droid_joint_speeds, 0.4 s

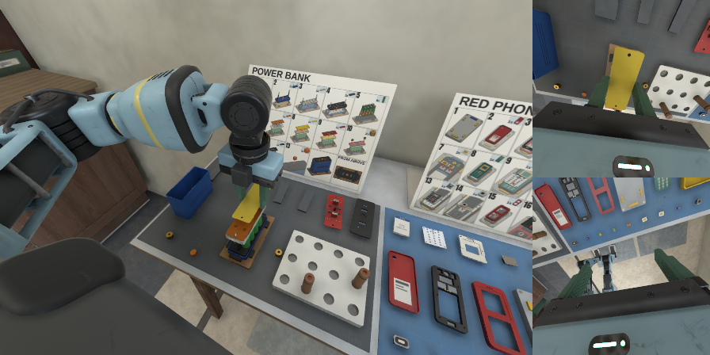R joints 137 70 -79 127 -68 107 -119, 371 -313 229, 0 0 -100, 0 -100 0, 110. L joints 118 48 -81 115 91 -98 71, 462 211 115, 0 1 -100, 7 -100 -1, 41. Torso joints 361. Base. Head 28 43. Camera 203 39 465, 64 34 -68, 47 -88 0

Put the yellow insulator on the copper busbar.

[0.00, 0.00, 0.00, 0.00, 0.00, 0.00, 0.00, 0.00, -0.01, 0.03, 0.00, 0.07, 0.00, 0.00, 0.04, 0.70, 0.000, 0.000, 0.000, 0.000, 0.00, 0.00]
